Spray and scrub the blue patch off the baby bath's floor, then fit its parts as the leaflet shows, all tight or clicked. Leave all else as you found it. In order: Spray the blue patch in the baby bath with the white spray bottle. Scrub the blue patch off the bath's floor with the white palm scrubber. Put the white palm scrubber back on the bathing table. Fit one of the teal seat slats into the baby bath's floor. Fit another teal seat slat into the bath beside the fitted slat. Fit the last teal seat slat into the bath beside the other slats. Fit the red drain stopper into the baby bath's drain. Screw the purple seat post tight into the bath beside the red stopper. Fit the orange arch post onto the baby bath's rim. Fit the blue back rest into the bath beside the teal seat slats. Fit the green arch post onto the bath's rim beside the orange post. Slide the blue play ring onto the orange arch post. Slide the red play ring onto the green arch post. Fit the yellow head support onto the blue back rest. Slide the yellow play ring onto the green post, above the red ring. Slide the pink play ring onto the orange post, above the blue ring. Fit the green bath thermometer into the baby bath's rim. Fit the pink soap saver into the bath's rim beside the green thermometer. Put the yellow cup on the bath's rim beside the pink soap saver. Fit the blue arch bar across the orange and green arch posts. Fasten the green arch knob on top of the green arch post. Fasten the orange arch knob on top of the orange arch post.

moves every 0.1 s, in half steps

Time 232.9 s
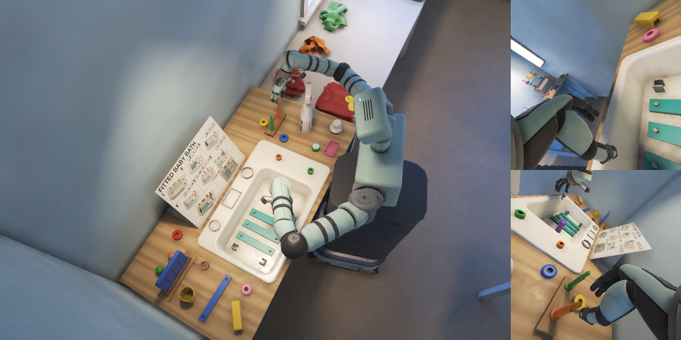C561 R503832525500600500431500427030t513518605i518561605m503561605e580823553 L510856374501600500456500590054t513494604i518428605m504427605e514787330

R502540498
R502554500
R500558498
R500558498500500500500e501540486
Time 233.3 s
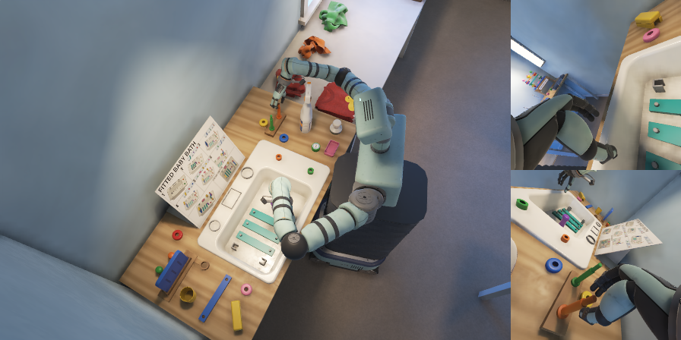C561 R503844525500600500431500427030t513518605i518561605m503561605e582830552 L510856374501600500456500590054t513494604i518428605m504427605e514787330

R500558498t500504500i500498500m500497500
R500552498500500500500t500506500i500495500m500495500
R502540498
R502522498t500505500i500495500m500495500
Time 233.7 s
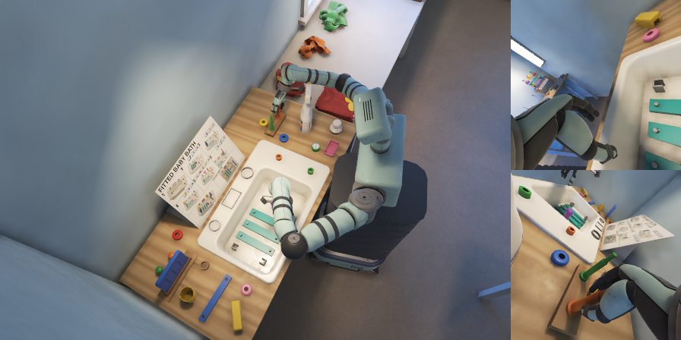C561 R503854525500600500432500427021t513523605i518557605m503556605e584837549 L510856374501600500456500590054t513494604i518428605m504427605e514787330

Rt500505500i500495500m500495500
Rt500505500i500495500m500495500
Rt500505500i500495500m500495500
Rt500505500i500495500m500495500
